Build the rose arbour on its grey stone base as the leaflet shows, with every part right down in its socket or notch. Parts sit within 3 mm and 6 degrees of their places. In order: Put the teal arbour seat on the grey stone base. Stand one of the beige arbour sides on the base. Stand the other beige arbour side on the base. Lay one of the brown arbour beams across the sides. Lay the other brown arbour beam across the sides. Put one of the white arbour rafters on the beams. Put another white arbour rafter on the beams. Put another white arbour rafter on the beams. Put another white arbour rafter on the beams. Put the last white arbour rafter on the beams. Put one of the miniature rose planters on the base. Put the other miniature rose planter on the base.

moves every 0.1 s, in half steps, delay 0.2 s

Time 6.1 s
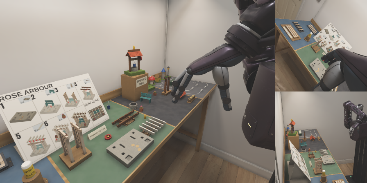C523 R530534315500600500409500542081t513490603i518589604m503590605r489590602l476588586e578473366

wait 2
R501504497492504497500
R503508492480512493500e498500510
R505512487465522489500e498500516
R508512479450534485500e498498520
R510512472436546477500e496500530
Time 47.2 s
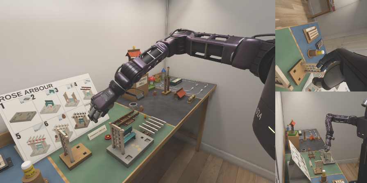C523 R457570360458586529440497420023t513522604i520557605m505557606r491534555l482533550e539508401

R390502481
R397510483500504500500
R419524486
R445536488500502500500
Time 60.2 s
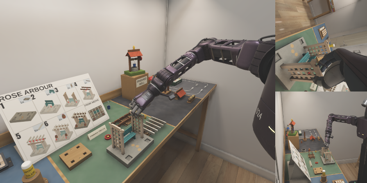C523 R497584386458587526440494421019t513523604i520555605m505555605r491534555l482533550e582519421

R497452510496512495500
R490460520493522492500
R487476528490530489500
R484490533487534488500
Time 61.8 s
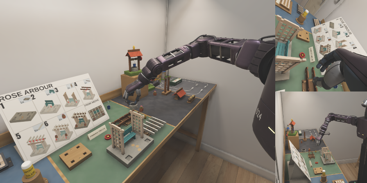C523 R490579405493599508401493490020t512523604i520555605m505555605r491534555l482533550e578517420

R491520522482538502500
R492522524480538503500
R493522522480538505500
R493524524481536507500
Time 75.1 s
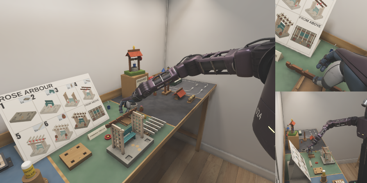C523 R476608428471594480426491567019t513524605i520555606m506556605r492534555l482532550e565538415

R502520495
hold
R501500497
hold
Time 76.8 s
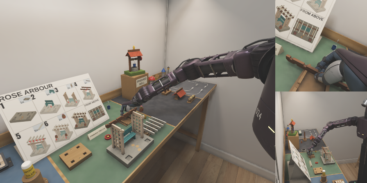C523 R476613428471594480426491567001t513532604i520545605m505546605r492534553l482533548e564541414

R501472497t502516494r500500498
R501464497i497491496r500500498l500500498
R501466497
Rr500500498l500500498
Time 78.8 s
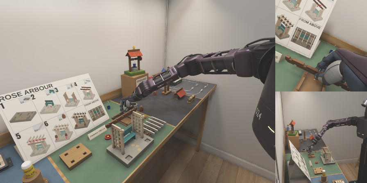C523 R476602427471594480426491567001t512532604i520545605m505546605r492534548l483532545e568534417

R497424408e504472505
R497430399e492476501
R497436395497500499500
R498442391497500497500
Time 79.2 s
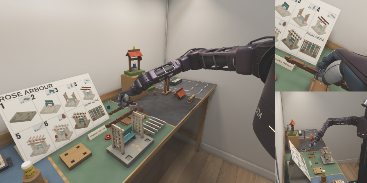C523 R476587412471594481427491568001t512532604i520545605m505546605r492534548l483532545e569528418

R501448387
R499456384499502496500
R501464383e446488479
R502472379e434488470
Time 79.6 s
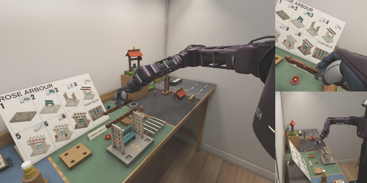C523 R475577392472594479427493568001t512532604i520545605m505546605r492534548l483532545e563526416

R504476378499500498500e431480465
R505484375e421464456
R506488377497500499500
R506494379499500498500
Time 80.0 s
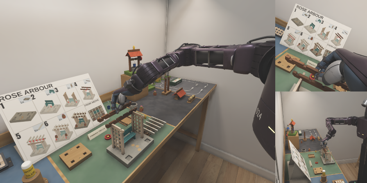C523 R475572369473594479428495569001t512532604i520545605m505546605r492534548l483532545e549522409

R508498383
R507500394499500498500e420408411
R507502411e433402411
R506500432e456426429
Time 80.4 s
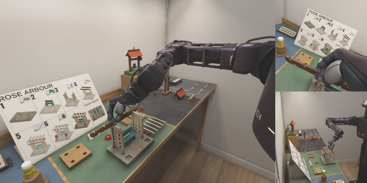C523 R477571347474594478428496569001t512532604i520545605m505546605r492534548l483532545e534514396

R506502451e471462449
R504498475e485478469
R502498489
hold
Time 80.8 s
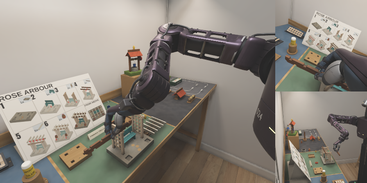C523 R477571335474594478428496569001t512532604i520545605m505546605r492534548l483532545e527503385

hold
hold
B500499500
B500493500
B500480500
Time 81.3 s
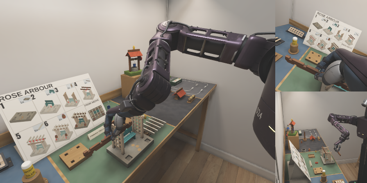C523 R478571334474594478428496569001t512532604i520545605m505546605r492534548l483532545e527503385

B500465501
B499453501
B499447500
B499444500
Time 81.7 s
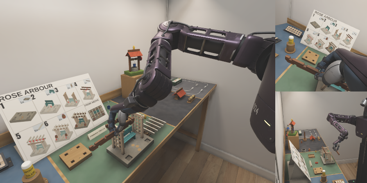C523 R482571345474594478428496569001t512532604i520545605m505546605r492534548l483532545e532503396

B500446501
B500453501
B500464500
B499478500
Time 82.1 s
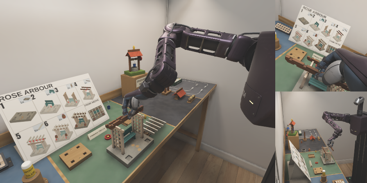C523 R490571366474594478428497569001t512532604i520545605m505546605r492534548l483532545e539503417

hold
hold
hold
hold
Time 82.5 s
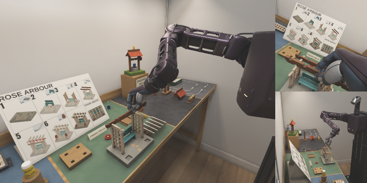C523 R492571371474594478428496569001t512532604i520545605m505546605r492534548l483532545e541503421

hold
hold
hold
hold
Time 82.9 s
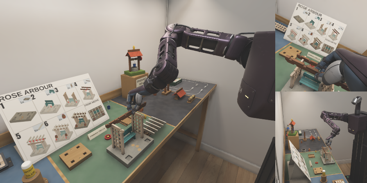C523 R492571371474594478428497569001t512532604i520545605m505546605r492534548l483532545e541503422

R500516494e494498489
R498532494e489498481
R499538496e487508481
R499532498e490516491
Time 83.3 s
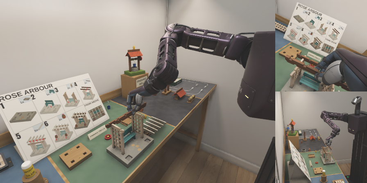C523 R492574370474594478428496569001t512532604i520545605m505546605r492534548l483532545e540503420

R501520497e494514496
hold
hold
hold
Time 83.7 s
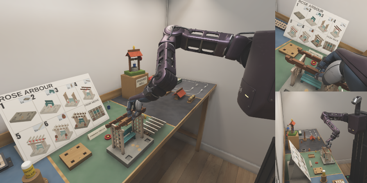C523 R491579370474594478428496569001t512532604i520545605m505546605r492534548l483532545e539505419

hold
R501500497500502500500
R501504497
R501506497
R501508497
R501510497
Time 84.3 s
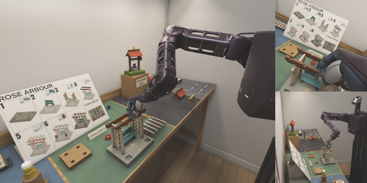C523 R491579370474594478428497570001t512532604i520545605m505546605r492534548l483532545e539506419

R501510497
R501510497
R501510497
R501510497
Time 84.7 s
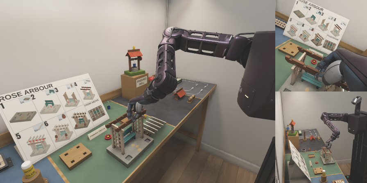C523 R491581370474594478428497570001t512532604i520545605m505546605r492534548l483532545e539508418

R501510497
R501508497
hold
R501498497
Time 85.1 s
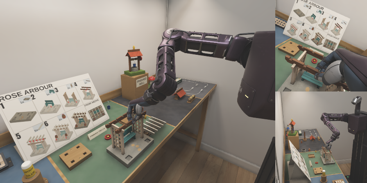C523 R491583370474594478428497570001t512532604i520545605m505546605r492534548l483532545e538509418

hold
hold
hold
hold
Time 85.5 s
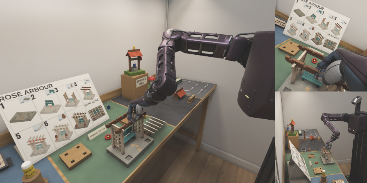C523 R492583370474594478428497570001t512532604i520545605m505546605r492534548l483532545e538509418

hold
Rt501510497i499495498m500496498
Rt500502500i500499500m500499500
Rt500498500i500502500m500502500
Rt500496500i500504500m500504500
Rt500493500i500509500m500507500r500500501l500500501
Rt500493500i500508500m500507500r500500503l500500503
Rt500496500m500504500r500499503l500500502
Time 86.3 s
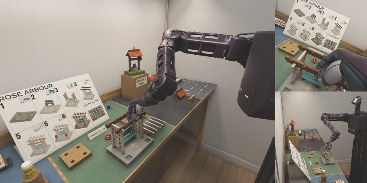C523 R492583370474594478428497570009t512528605i520549605m505550605r492534548l483532545e538509418

Rt500499500i499502500r500500505l500501504
hold
hold
R501480497t501503499i500498499r499500502
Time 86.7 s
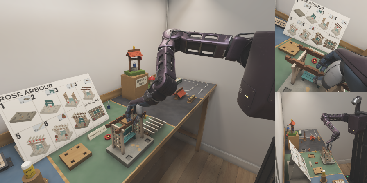C523 R492583370474594478428497570018t512524605i520555606m505554605r492534553l482532549e538509418

R502460499t501509498i500496499m500497499r499500501e508458499
R505446507502494499500t501504500i500498500m500499500e518442509
R508448516503486497500t501508498i500496499m500497499r500500499l500500499
R512460530505476496500t501511496i499494498m500495498r500500497l500500498
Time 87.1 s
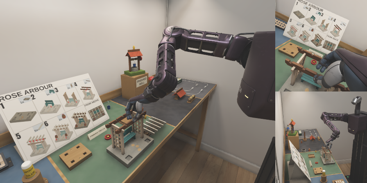C523 R492577370474594478428496569010t513530604i520552605m505552604r491534555l482533550e540503419

R516476541507466495500t499500500i500499500m500499500r500500501l500500501
R520490546508460497500t500502500i500499500m500499500r501500500l500500499
R521498543509460497500t499491503i501505502m500503502r500500502l500500501
R524502538509458497500i501502501m500501501r500500501
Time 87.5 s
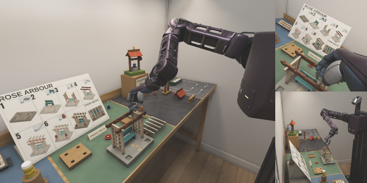C523 R494571378481596478415496553003t513534603i519549604m505550604r492534554l482533550e548497428

R523504536510458499500e554512558
R525508536508458499500e557524561
R526510538508460499500e558530556
R527512535509460501500e558528550
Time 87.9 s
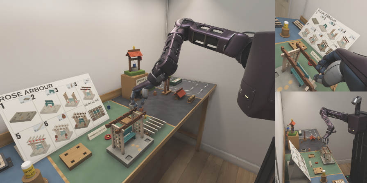C523 R499572385488597479404494528011t513528604i520551605m505551605r492534555l482533550e558499439

R528516533509458501500e558528545
R530518532509458501500e555526538
R531522534509458501500e557522535
R531524534508460504500e550520527
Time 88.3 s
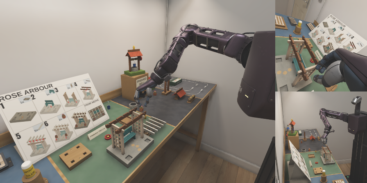C523 R504575393493598482400493501011t513528604i520551605m505551605r492534555l482533550e569504448

R533528533508458504500e549516525
R535530532508458504500e543510519
R535534532508458504500e537506515
R537536534508458504500e526498508
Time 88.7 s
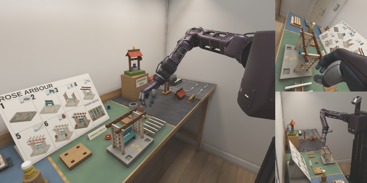C523 R511580399495599485404491474011t513528604i520551605m505551605r492534555l482533550e578507452

R537538534508460506500e516488503
R533536529506464506500e509488501
R527532524506472504500e510500503
R522528522505476502500e518516509
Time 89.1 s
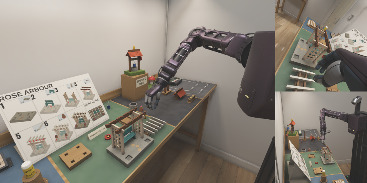C523 R517588406495599488414490450011t513528604i520551605m505551605r492534555l482533550e582506454

R526534521506474504500
R534544526504466505500
R538554529505464507500
R536558530502470506500
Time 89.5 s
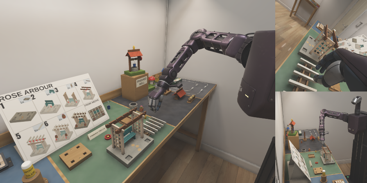C523 R522594411494599491424490435011t513528604i520551605m505551605r492534555l482533550e588514456

R524556519502480506500
R511548509
R504534501
R501520497
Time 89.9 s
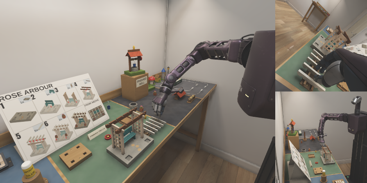C523 R527605416493599491435488425011t513528604i520551605m505551605r492534555l482533550e595526457

hold
hold
hold
R500508500
R501516502
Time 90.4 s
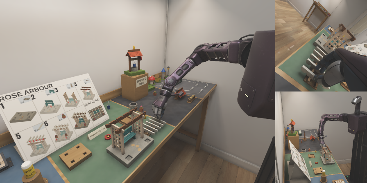C523 R527607416492599491435488425011t513528604i520551605m505551605r492534555l482533550e594528457

R501522502
R500522500
hold
hold
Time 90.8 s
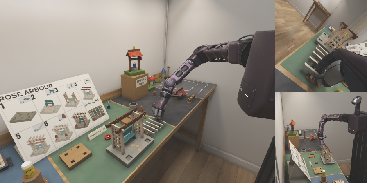C523 R527611416492599491435488425011t513528604i520551605m505551605r492534555l482533550e594531457

R499500498
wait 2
Rt500505500i500495500m500496500
hold
Rt500505500i499494500m500495500
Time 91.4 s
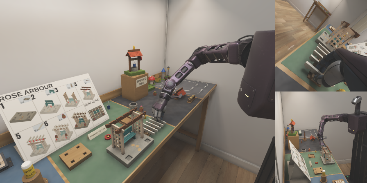C523 R527612416492599491435488425010t513528604i520551606m505551605r492534555l482533550e593531457

Rt500505500i499494500m500495500
Rt500502499i499498499m500500499
Rt501508497i499496498m500498498r500500499
Rt501514494i498494496m499495497r500500497l501500498
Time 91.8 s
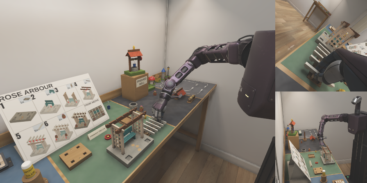C523 R527612416492599491435488425003t513531605i520546607m505547606r492534555l482533550e593531457

Rt502517493i498492496m499493497
R501494497
R501486497r500500498l501500498
R499476498i499491497r500500498
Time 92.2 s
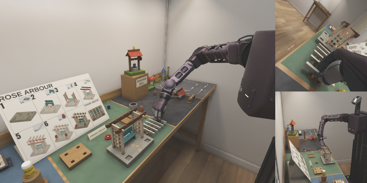C523 R527612416492599491435488425001t512533604i519547605m505547605r492534553l482533548e593531457

R499470496r500500498l500500498e501476504
R501472496e503480503
Rt502514494m500492496r500500498l500500498e505488502
R501494497
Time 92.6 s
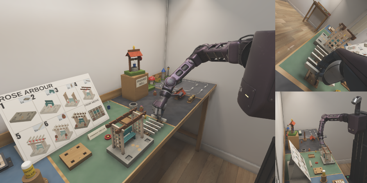C523 R527607416492599491435488425001t512533604i521546606m505547605r492533551l482533546e594527457

hold
Rr500501498l500501499
Rm500493497l501499501
hold
hold
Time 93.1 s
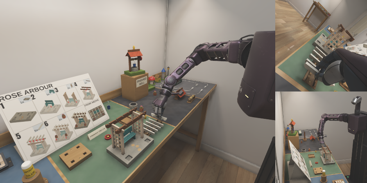C523 R527606416492599491435488425001t512533604i521546605m505547605r492534548l482533544e594527457

hold
hold
Rm499492496
hold
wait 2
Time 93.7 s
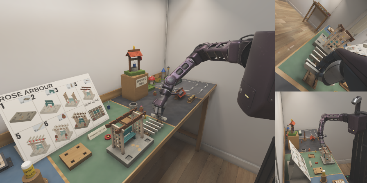C523 R527606416492599491435488425001t513533604i521546605m506547605r492534548l483532545e594527457

hold
R499480496
R495460491
R482434479
R468420462502500499500
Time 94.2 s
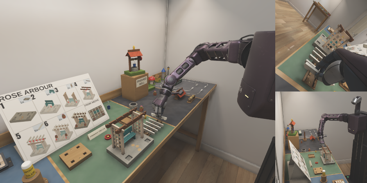C523 R527603416492599491435488425001t513533604i521546605m506547605r492534548l483532545e595526457

R454414448
R447414440502502499500e454460490
R442418436502504499500e447466487
R440420430504504499500e436460480
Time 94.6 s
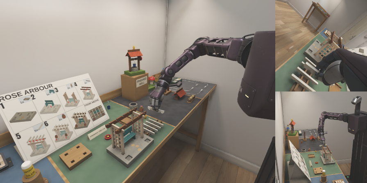C523 R519588408493599492435489425001t513533604i521546605m506547605r492534548l483532545e589517457

R436426425502504499500e422450470
R432438420502504499500
R428450419502504499500
R426460416504504499500
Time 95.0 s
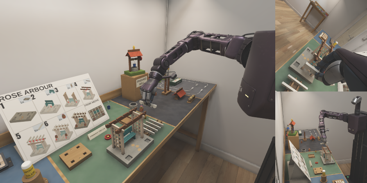C523 R507574395493600494433491426001t513533604i521546605m506547605r492534548l483532545e575509451

R426474416e410470436
R429486417502502499500
R443508433
R460526452501502502500
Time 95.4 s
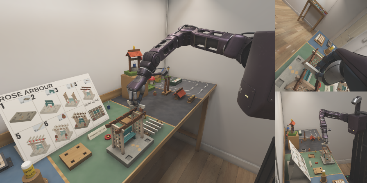C523 R493569379494600496432493427001t513533604i521546605m506547605r492534548l483532545e557503439

R481536475
R492534490
R501524497
hold
